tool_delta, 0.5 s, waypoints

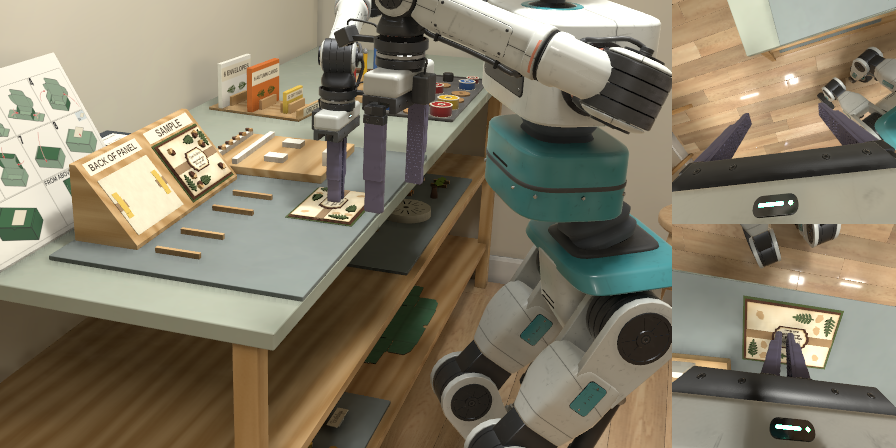R 11 595 1708, 0 100 0, -32 0 -95, 9. L 87 419 1230, 0 100 0, 44 0 90, 126. Base. Camera 626, 1 36 93, 100 -2 0

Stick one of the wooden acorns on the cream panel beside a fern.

R465486476500500540518 L501500500500500500500 B500500500
